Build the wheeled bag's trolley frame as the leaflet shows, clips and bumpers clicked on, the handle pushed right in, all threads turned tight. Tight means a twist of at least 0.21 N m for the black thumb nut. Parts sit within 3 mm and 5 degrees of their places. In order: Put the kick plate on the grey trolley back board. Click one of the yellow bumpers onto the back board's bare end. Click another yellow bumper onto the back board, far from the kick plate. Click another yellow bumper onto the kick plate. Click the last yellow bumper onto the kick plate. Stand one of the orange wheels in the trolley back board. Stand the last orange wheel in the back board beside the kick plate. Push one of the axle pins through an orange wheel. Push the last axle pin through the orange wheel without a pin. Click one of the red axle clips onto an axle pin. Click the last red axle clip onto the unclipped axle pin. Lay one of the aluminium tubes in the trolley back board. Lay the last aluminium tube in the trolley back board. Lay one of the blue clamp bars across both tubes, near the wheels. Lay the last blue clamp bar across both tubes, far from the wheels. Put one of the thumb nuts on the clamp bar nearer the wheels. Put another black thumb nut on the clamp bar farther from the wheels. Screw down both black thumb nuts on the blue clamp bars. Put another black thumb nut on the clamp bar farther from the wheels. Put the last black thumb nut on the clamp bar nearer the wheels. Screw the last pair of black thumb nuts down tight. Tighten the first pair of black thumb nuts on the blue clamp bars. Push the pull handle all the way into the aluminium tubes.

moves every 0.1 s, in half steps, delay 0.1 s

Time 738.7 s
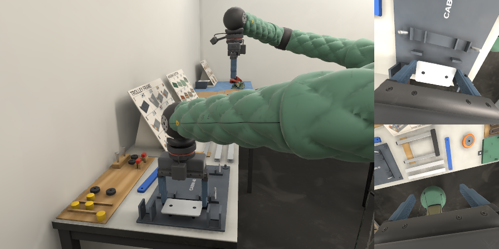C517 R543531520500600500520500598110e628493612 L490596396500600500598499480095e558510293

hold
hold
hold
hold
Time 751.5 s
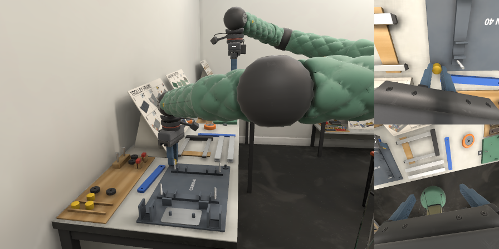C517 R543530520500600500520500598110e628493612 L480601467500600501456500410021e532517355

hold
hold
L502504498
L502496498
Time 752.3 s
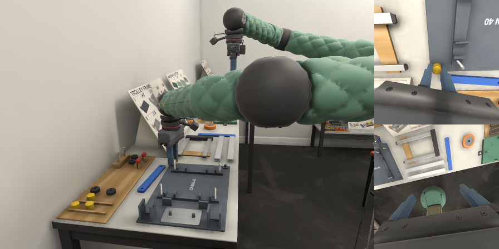C517 R543531520500600500520500598110e628493612 L480601467500600500456500410021e532517355

L502492498500500500500
hold
hold
L500498498
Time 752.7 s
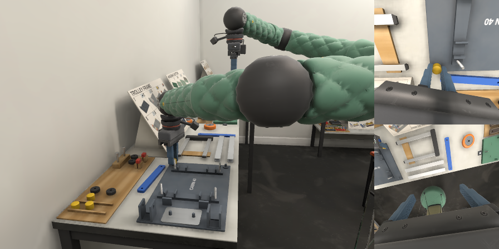C517 R543530520500600500520500598110e628493612 L480600467500600500456500410021e532517354

L502500498500500500510
L502500498
hold
hold
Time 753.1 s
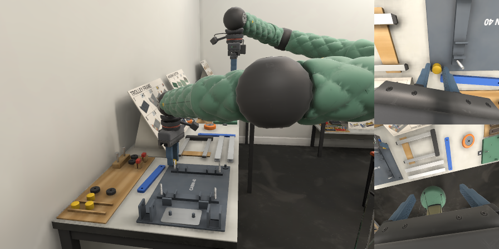C517 R543530520500600500520500598110e628493612 L480601467500600500456500410031e532517354

L502494498
L500474496
L491454488500504502500e500482504
L462454464504518508500e503482484
L433468437509532516500
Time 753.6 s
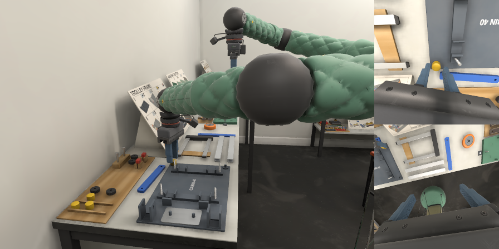C517 R543531520500600500520500598110e628493612 L479596467500600500455500411031e532515354

L414486420515542519500
L406490416517550521500
L408496416519552519500e515534439
L408492418521552519500e516536443
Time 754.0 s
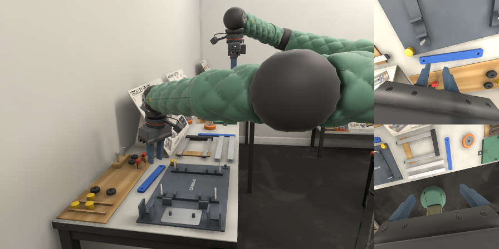C517 R543530520500600500520500598110e627493612 L463593452489599511432500427031e535516340

L408490418525552517500e514548453
L412492420525552515500e514558463
L412494418527552513500e509566482
L414492420527550511500e504564502
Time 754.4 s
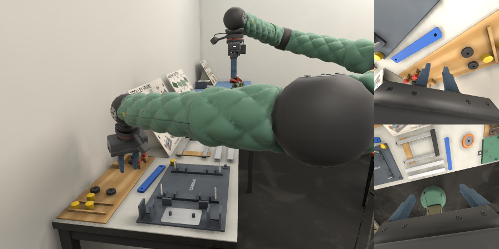C517 R543530520500600500520500598110e628493612 L444591436486594531410501457031e539523327

L416492420524546507500e493558528
L429496431520538505500e486548549
L452506452514524503500
L475514475508512504500
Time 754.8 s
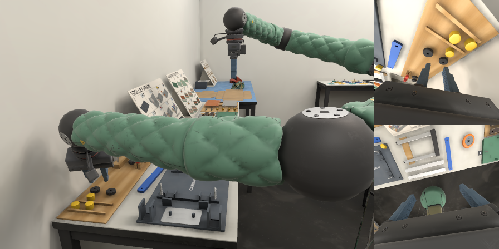C517 R543531520500600500520500598110e628493612 L426591420495586550401501488031e539533328

L491514488502504502500
L500504498
hold
hold
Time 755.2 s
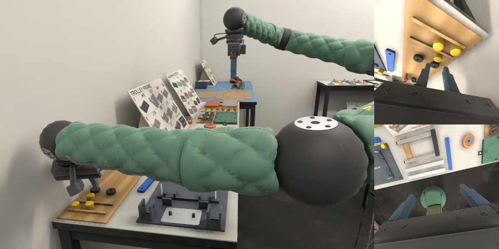C517 R543530520500600500520500598110e628493612 L423594416497585553400500493031e539536330

L502496500
hold
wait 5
L502508502
L502520504
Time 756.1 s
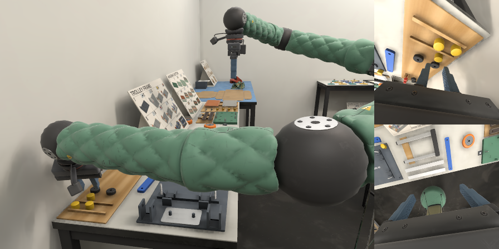C517 R543530520500600500520500598110e628493612 L423594416496585553400500493031e539536330

L502528504
L502526502
L502518500
L502508498500500500469
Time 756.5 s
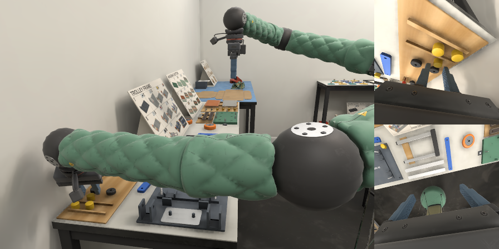C517 R543531520500600500520500598110e628493612 L423599417497585553400500493031e539539332

hold
hold
hold
L504492500
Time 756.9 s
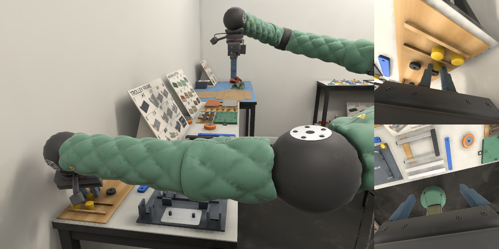C517 R543530520500600500520500598110e628493612 L423600417497585553400500493021e539539332

L506470500e491490520
L514448503500504500500e493482514
L549438518500518502500e498480496
L590450536500534500500e505490486
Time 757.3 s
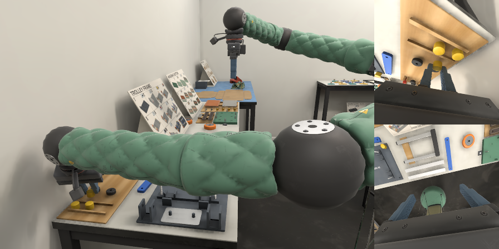C517 R543530520500600500520500598110e628493612 L424596417497585553400500494021e539536330

L618468545500546500500e505500484
L628484550500552498500e506510492
L632496552500552498500e502514498
L632498552502552498500e500512502
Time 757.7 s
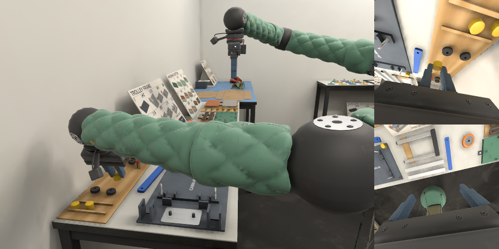C517 R543530520500600500520500598110e628493612 L448589427514585551404500527021e542534322

L634498552502554498500
L634496550500554498500
L634496550500554500500e493514520
L634498548500554500500e491510524
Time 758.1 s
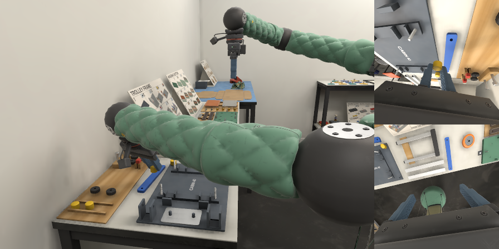C517 R543530520500600500520500598110e628493612 L471589437529585544417500556021e543535320

L632498548500552498500e489508529
L632498548500552498500e486510537
L632498548500554498500e484512543
L626498546500552498500e484516547
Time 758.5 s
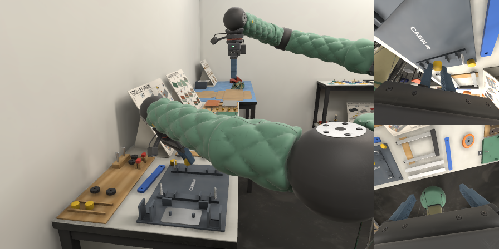C517 R543531520500600500520500598110e628493612 L498589447543585530443500582021e542536323

L622500545500544498500e484514547
L610504541500536500500e486516545
L575516527500522500500e491520532
L543528514e495524524
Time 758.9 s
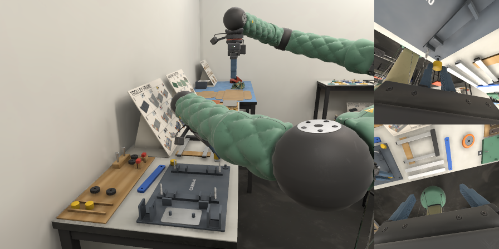C517 R543531520500600500520500598110e628493612 L525590457551585514474500597021e539538331

L516522503502502498500
L506510500
hold
hold
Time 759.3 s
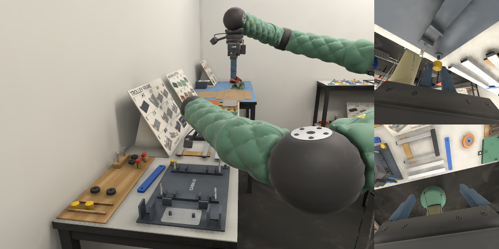C517 R543531520500600500520500598110e628493612 L528594458552584513476500597021e539540331

hold
hold
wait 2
L500498496
hold
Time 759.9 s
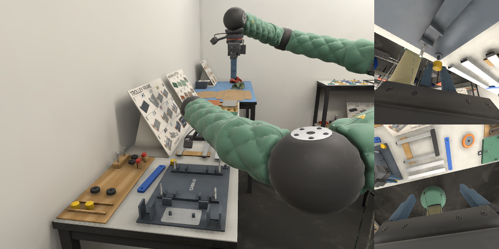C517 R543531520500600500520500598110e628493612 L528594458552584513476500597021e539540331

hold
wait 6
L504500498500500502500
L504504500
L504510500
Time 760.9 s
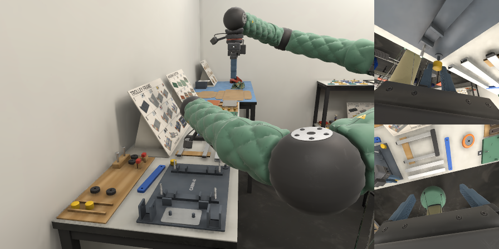C517 R543531520500600500520500598110e628493612 L528594458552585513476500597021e539540331

L502514498
L502514498
L502514498
hold
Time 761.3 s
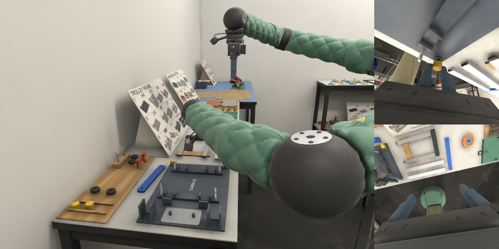C517 R543531520500600500520500598110e628493612 L528597458551585513476500597021e539542331

hold
hold
hold
L502502498
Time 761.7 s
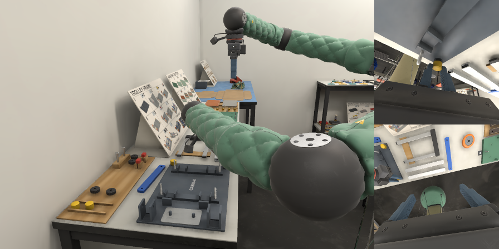C517 R543530520500600500520500598110e628493612 L528598458551585513476500597021e539542331

L502508498
L502512498
L502514498
L502516498
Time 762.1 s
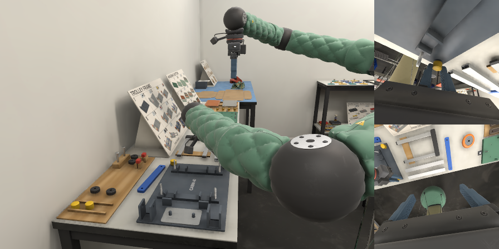C517 R543530520500600500520500598110e628493612 L528599458551585513476500597021e539543331

L502516498
L502516498
hold
hold
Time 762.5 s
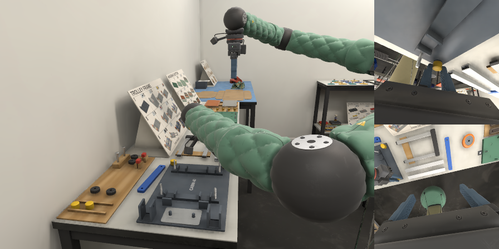C517 R543530520500600500520500598110e627493612 L528600458552585513476500597021e540543331

L502514498498500502500
hold
hold
L502504498
L502496498e496496508
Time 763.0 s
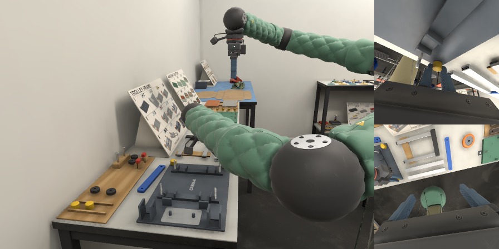C517 R543531520500600500520500598110e627493612 L528600458552585513476500597021e539543332

L502494498
L502492498
hold
L504492498
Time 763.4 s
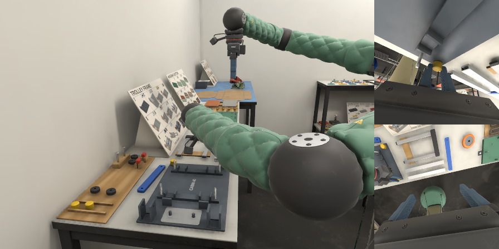C517 R543531520500600500520500598110e628493612 L528600459551585513476500597021e539542331

hold
L502494498
hold
hold
hold
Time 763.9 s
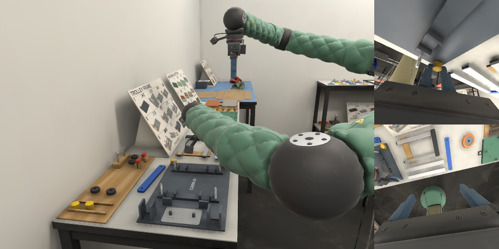C517 R543530520500600500520500598110e628493612 L528599458551585513476500597021e539542331

L502498498
L502502498500500500510
hold
hold
hold
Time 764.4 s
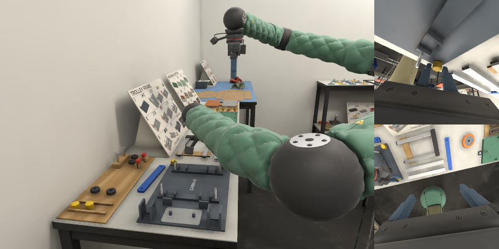C517 R543530520500600500520500598110e628493612 L528600458551585513476500597031e539542331

L500494498
L498470496
L492446492500498502497
L457438476498486506500e499468488
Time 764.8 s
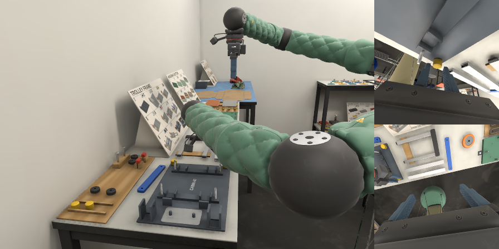C517 R543531520500600500520500598110e628493612 L528596458551585513476500597031e539542331

L420446459497474512500e503464478
L387466443495464516500e507464470
L377490437493460518500
L371500434489458519500
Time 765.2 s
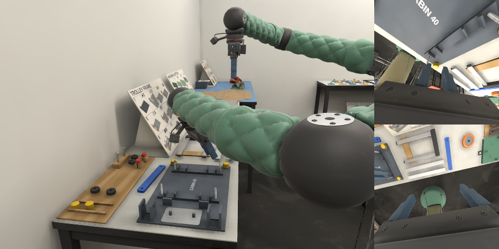C517 R543530520500600500520500598110e628493612 L511588450541589519458500591028e540534325

L371500434489458519500e502484492
L375498435487458519500e498480500
L375498433487458517500e496484506
L377500433485460515500e493488516
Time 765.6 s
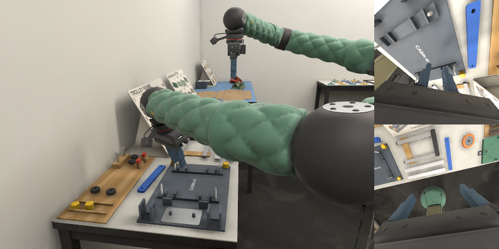C517 R543531520500600500520500598110e628493612 L484588437523595520433501574028e542529320

L373500432485458515500e489486525
L373500432483458515500e486488535
L375500429481458513500e480488549
L375496431480458511500e477490561
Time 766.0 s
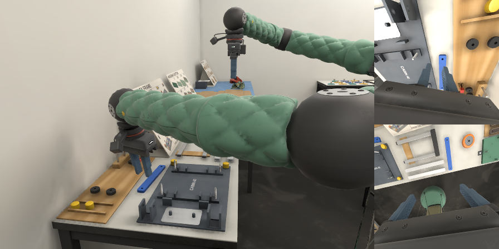C517 R543531520500600500520500598110e628493612 L457589422509599514414501551028e541525322

L379498433480460511500e475494573
L385504435482464509500e470504585
L397506442484470507500e470504593
L434528459490482504500e479522575
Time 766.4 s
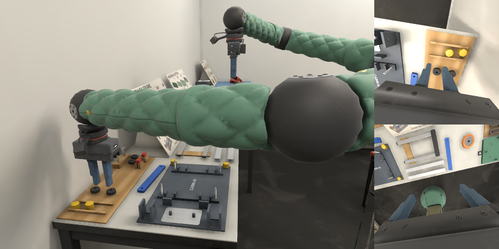C517 R543530520500600500520500598110e628492612 L432589409502600503403501526028e537522333

L467532481494492504500
L492526492
L502514498
L502498500
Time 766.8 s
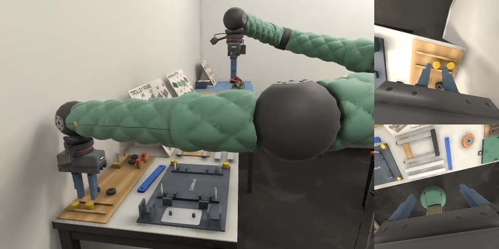C517 R543531520500600500520500598110e628492612 L426595405500600500402500520028e535524340

L502498500500500500500
hold
hold
L502508500
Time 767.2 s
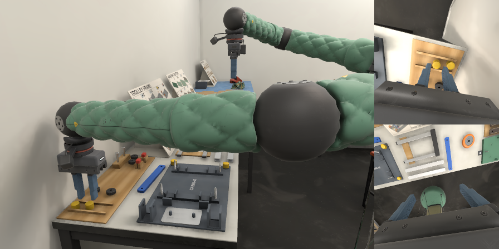C517 R543530520500600500520500598110e628492612 L426595405500600499402500520028e535525340

L502520500
L502528498
L502526498
L502518498
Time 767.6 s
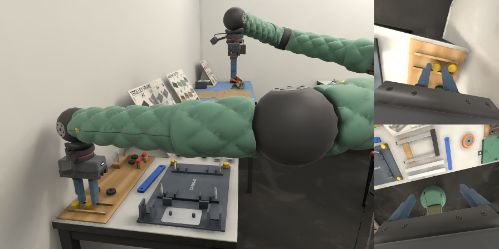C517 R543530520500600500520500598110e628492612 L425600405500600499402500520028e535527341

L502508498500500500472
L502500498
hold
hold
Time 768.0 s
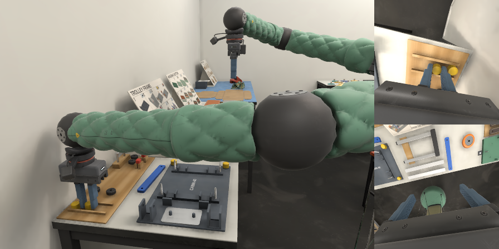C517 R543530520500600500520500598110e628492612 L425602405501600499402501520021e535528341

L502492498
L502472498
L508444498500508502500
L530420493500534500500e503470484
L559414485500560500500e510460454
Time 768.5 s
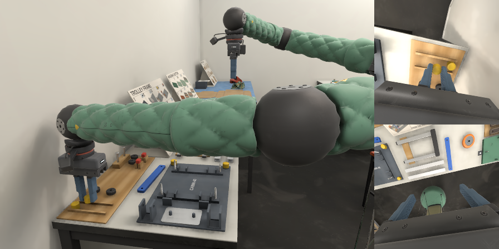C517 R543531520500600500520500598110e628492612 L426595405500600499403500524021e535526340

L591436480502578500500e523472423
L617470475502582498500e536492406
L629494470500582498500e540506406
L635500470500584498500e544508408
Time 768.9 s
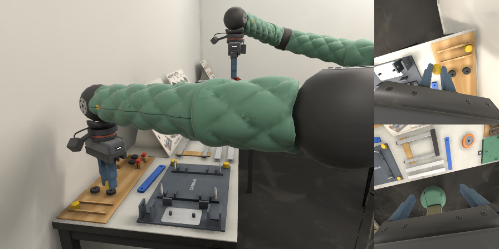C517 R543530520500600500520500598110e628493612 L446585401499600499429500571021e541519321

L633500472500582496500e546504418
L633498472500582496500e547508422
L633498472500582498500e547508430
L633502472500582498500e549508430
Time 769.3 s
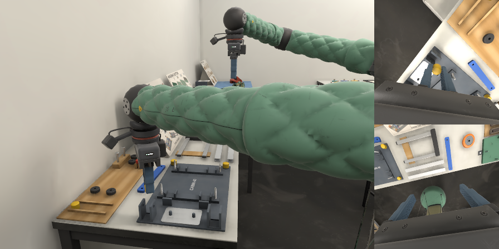C517 R543530520500600500520500598110e628493612 L472585395499600499480500598021e553518300

L619520477500578498500e542514444
L597536480500570498500e532518461
L561550487500546498500e515520481
Re490508496 L526544497500520498500e500520500
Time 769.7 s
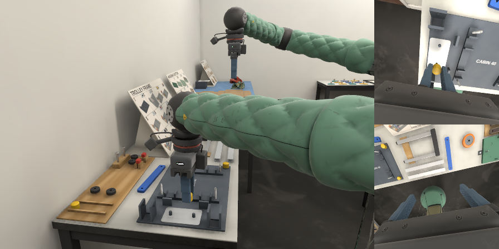C517 R543530520500600500520500598110e628493612 L495591390499600500534501594021e565520285

L508530500500506498500
L502510500
L502500500
hold
